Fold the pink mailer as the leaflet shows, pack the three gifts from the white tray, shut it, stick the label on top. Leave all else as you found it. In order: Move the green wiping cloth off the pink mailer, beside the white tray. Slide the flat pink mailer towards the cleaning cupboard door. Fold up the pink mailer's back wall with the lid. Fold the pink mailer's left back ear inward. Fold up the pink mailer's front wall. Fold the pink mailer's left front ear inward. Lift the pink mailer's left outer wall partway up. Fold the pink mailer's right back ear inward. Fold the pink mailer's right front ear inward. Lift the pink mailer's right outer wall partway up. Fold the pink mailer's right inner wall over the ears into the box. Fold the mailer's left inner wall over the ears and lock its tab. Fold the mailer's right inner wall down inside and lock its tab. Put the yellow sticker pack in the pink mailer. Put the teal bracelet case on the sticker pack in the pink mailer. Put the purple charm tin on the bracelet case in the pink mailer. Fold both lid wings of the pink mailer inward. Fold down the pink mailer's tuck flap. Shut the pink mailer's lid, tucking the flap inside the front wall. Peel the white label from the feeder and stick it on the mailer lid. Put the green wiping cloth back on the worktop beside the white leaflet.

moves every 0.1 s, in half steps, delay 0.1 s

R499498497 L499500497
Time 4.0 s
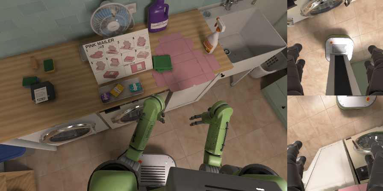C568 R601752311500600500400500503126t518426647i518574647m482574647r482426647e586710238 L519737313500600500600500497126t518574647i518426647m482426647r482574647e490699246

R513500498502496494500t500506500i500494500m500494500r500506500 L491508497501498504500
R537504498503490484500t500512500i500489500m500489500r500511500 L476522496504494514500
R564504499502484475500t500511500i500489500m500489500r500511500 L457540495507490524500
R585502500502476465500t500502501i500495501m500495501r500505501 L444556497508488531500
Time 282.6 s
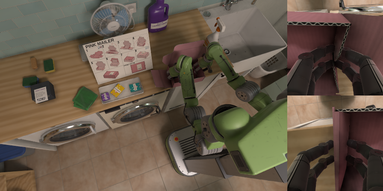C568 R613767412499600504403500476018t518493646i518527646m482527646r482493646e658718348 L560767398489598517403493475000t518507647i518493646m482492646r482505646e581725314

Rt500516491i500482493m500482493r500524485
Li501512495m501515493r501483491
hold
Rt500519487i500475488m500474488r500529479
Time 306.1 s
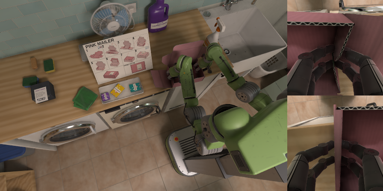C568 R613767412499600507403501475005t518494643i518514644m482514644r482493643e658719347 L560767398488598517404493475000t518507647i518493646m482492645r482506646e581725314

Rt500513493i500481491m500480490r500522487
Rt500514493i500480491m500479490r500523487
Rt500515492i500479490m500478489r500524486
Rt500515491i500478489m500477488r500525485
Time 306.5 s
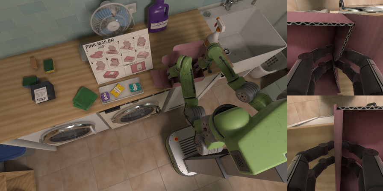C568 R613767412499600507403501475004t518494643i518514644m482513644r482494643e658719347 L560767398488598517404493475000t518507647i518493646m482492645r482506646e581725314

Rt500516491i500477488m500476487r500526484 Lt500490496i500510497m501515493r501483492
Rt500516490i500476487m500475486 Lt500495498i500505499m500507497r500492497
R496500499t500517490i500475487m500474486r500527483 Lt500501500i500500501m500499500r500499500
Ri500474486m500473485r500528482 L501504496i500499500r500501500
R496502499t500518489i500473485m500472484r500529481 L501490496t500499500i500501500m500501500r500499500
R499502497t500519488i500472484m500470483r500530480 L499470496t500499499i500500499m500501500r500500499
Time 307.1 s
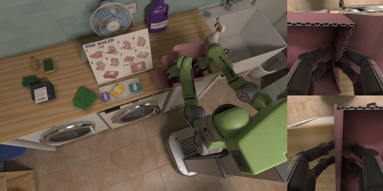C568 R612768412499600507403500475003t518495643i518514644m482513644r482494643e658719347 L561768398489598517403493475001t517509647i518492647m482490646r482507647e581725314

R501502496t500520488i500471483m500469482 L496452494t500501499i500498499m500498500r500501499
Rt500520487i500470482m500469481r500531478 L490442492501500498500t501509499i500491499m500491500r500509499
L484436492501500496500t501516499i500485500m500483500r500516499
L468440489505504487500t501520499i500482500m500481500r500519500
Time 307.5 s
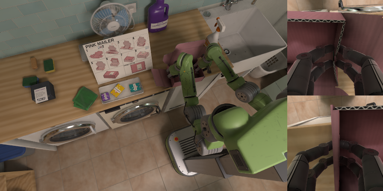C568 R612768412498600507403500475003t518495643i518513643m482513644r482495643e659719347 L559759398489598517403494475006t518512647i518490646m482488646r482510646e580722315

L447448483508506477500t500512500i500487501m500488501r500513501e468478501
L435454481511508470500t500504501m500496501e457480502
Re499508502 L431458480511508468500
L436474482511508470500t500499500m500501500
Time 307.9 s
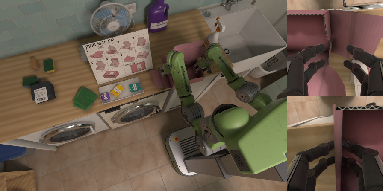C568 R612768412499600507403500475003t518495643i518513643m482513644r482495643e659719347 L549747395505597523403510479041t518529646i518473647m482471647r482527646e574716315

L445492487511508470500
L453504490511508468500
L457516491511508468500
L458522492513508469500
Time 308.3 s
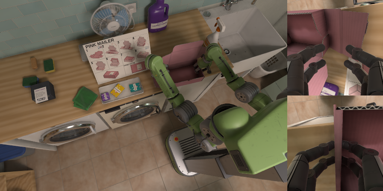C568 R612768412499600507403500475003t518495643i518513643m482513644r482495643e658720347 L537744392530591529407535487040t518528646i518472647m482472647r482528647e563712316

L458524492513506469500
L462526493512506472500
L466530494511506476500m500499500r500501500
L480538495508504484500
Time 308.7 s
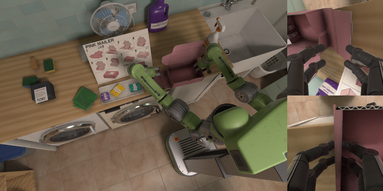C568 R612768412499600507403500475003t518495643i518513643m482513644r482495643e659720347 L528749391552578535418557496040t518528646i518472647m482472647r482528647e552711318

L496548499503502492500
L516546502501500498500
L533536508
L540528508
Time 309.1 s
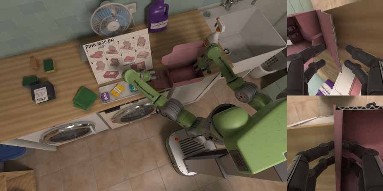C568 R612768412499600507403500475003t518495643i518513643m482513644r482495643e659720347 L527759391559572536423564500040t518528646i518472647m482472647r482529647e548715319

L536522506
Ri500470483m500468481 L524514504
hold
hold
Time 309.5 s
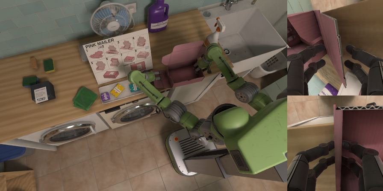C568 R612768412499600507403500475003t518495643i518513644m482513644r482495643e658720347 L533764393559572536423563500040t518528646i518472647m482471647r482529647e553719318

hold
hold
hold
R505498498 L505496498
hold
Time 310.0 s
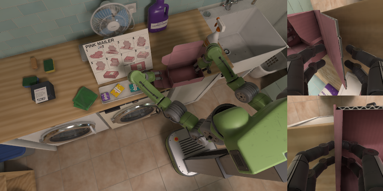C568 R612768412499600507403500475003t518495643i518514644m482513644r482495643e658720347 L533764393559572536423563500040t518528646i518472647m482471647r482529647e553719317

hold
R503498499
hold
R503498499
L513486500499500502500
L525468502499498504500
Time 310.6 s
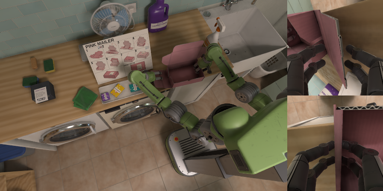C568 R612768412499600507403500475003t518495643i518513644m482513644r482495643e659720347 L534764393559572536423563499040t518528646i518472647m482471647r482529647e553719317

L537452504496498505500
L544442507494498506500
L552442510494498506500r500499500
L555446511496498505500
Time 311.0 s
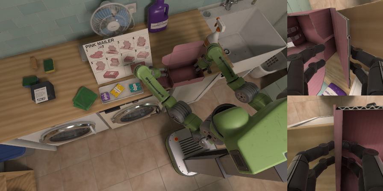C568 R612768412499600507403500475003t518495643i518513644m482513644r482495643e659720347 L542754395555576534420560496040t518528646i518472647m482471647r482529647e558716316

L563456514498500506500
L569470516498500506500
L569482516r500498500
L567490515
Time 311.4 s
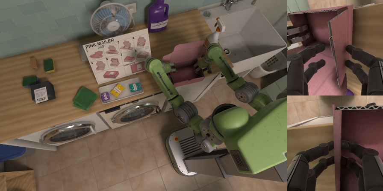C568 R613768412499600507403500475003t518495643i518513644m482513644r482495643e659720347 L555746398551579533417556494040t518528646i518472647m482471647r482530647e565714315

L555500511502502494500r500498499
L542508506503502491500i500502500m500501500
L528512506501502490500t500492499i500510498m500509498r500490498
L516510503t500487498i500511497m500511497r500489498
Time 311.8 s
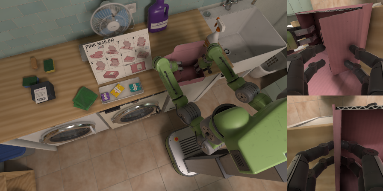C568 R613769412499600507403501475003t518494643i518513643m482513644r482494643e659720347 L565746400553578534419558495047t518536647i518473647m482472647r482528646e569715314

L506512500501500498500t500487498i500510497m500511497r500490498
L503512499t500490498i500509498m500510498r500491498
L503510499501498503500t500492498i500509498m500509498r500491498
L500508500499498504500t500492499i500509498m500509498r500491498
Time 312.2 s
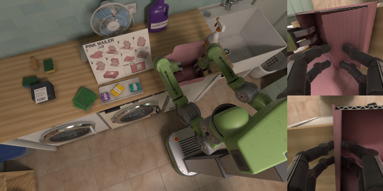C568 R613768412499600507403501475003t518494643i518513644m482513644r482495643e659720347 L566748401554577533419559495018t518520644i518486644m482485644r482515644e570716314

L498508499498498506500t500493499i500509498m500509498r500491498
L499508497498498506500t500493499i500509497m500509498r500491497
L501508498499498508500t500493498i500509497m500509497r500491497
Ri500471483m500468480r500531479 L501506498498496512500t500493499i500509497m500509497r500490497
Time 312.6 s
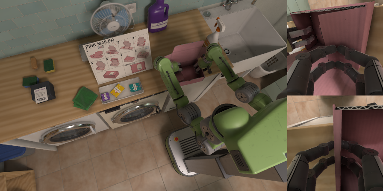C568 R613768412499600507403500475003t518494643i518513644m482513644r482495643e659720347 L566749401550580533416555493000t518510642i518496641m482494642r482507642e570717314

L501504498t500493499i500509497m500511496r500489496
L501502498499498504500t500493498m500512495r500488495
Lt500507504i500488505m500490504r500510504
Lt500507503
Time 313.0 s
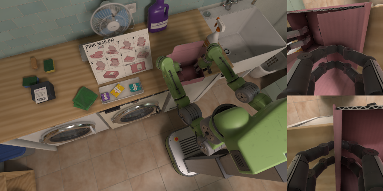C568 R613768412499600507403500475003t518495643i518513643m482513644r482495643e659720347 L566750401545583533414550491000t518508643i518497642m482494643r482506643e572717314

Lt500507503
Lt500507503
Lt500507503
Lt500508503
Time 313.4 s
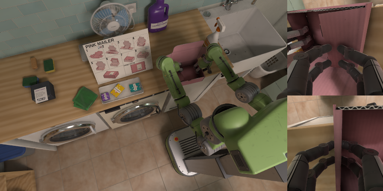C568 R613768412499600507403500475003t518495643i518513644m482513644r482495643e659720347 L566750401545583533414550491010t518511645i518485647m482485646r482515647e572717314

Lm500501500r500499500
hold
Lt501506502
hold
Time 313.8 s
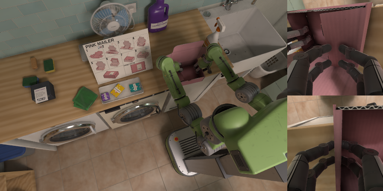C568 R613768412499600507403500475003t518495643i518513644m482513644r482495643e659720347 L566750401545583533414550491013t518514646i518485647m482485646r482515647e572717314

L499502497501500503500t501508502i500498500m500498500r500502500
L503504497497498514500
L508504496493494525500t500508502i500499500
L508502496492492529500
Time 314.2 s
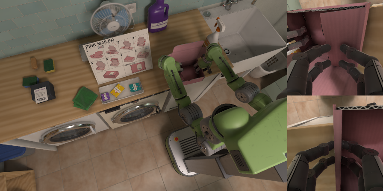C568 R613768412499600507403500475003t518495643i518513644m482513644r482495643e659720347 L566750401539586532411544489017t519517647i518484647m482484646r482516647e572717314

L504500499492492529500t500507502i500498500m500498500r500502500
L500500500493494527500
L496500499496494524500t500507501i500497500m500497500r500503500
L494502498497496516500t500508501i500497500m500497500r500503500
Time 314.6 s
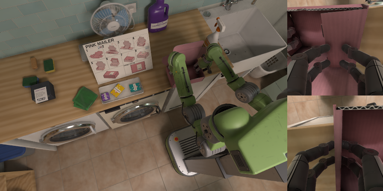C568 R613768412499600507403500475003t518495643i518513644m482513644r482495643e659720347 L566750401519594529405524482023t519521648i518482647m482482646r482518647e576717314

L495502496497498508500t500501499
L495502496i500495500m500496500r500504500
L497502497i500495500r500504500
L497502497t500501499i500493500m500495500r500506500
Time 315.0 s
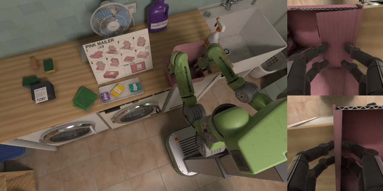C568 R613768412499600507403500475003t518495643i518513644m482513644r482495643e659720347 L565750401513595528404519481031t519524647i518478647m482479646r482521647e577717314

L497502497t500501499i500495500m500497500r500503500
L495502496t500504500i500492500m500494500r500505500
L495502496t500502500i500495500m500497500r500503500
L497502497t500506500i500493500m500494500r500506500
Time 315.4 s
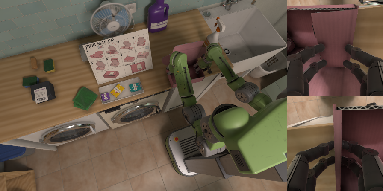C568 R613768412499600507403500475003t518495643i518513644m482513644r482495643e659720347 L563751401513595528404519481041t519527647i518470646m482473647r482527647e577717314

L496502499t500503500i500496500m500497500r500503500
L496502499t500506500i500493500m500494500r500506500
L497502497t500503500i500496500m500497500r500503500
L499506497t500506500i500493500m500494500r500506500
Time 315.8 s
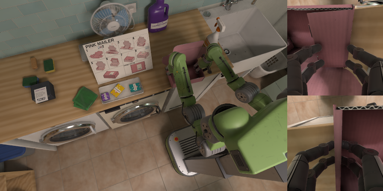C568 R613768412499600507403500475003t518495643i518513644m482513644r482495643e659720347 L562752400513595528404519481051t519532647i518465646m482468647r482532647e577718314

L499508497501500498500t500503500i500495500m500497500r500503500
L498510499502502494500t500505500i500492500m500494500r500506500
L498512499503502492500i500493500r500504500
L503516499502502494500
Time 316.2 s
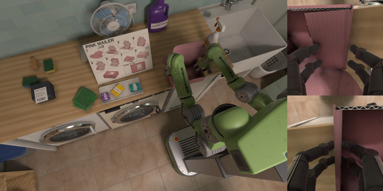C568 R613768412499600507403500475003t518495643i518513644m482513644r482495643e659720347 L562754400517594528404522482061t519537647i518460646m482463647r482537647e576718314

L506518500501500496500t500499500i500501501m500501500r500499500
L507518498501500503500t500497500i500505501m500505500r500495500
L506518494500498506500t500490499i500515499m500514498r500486498
L506518496497498508500t500483496i500526495m500524494r500475494
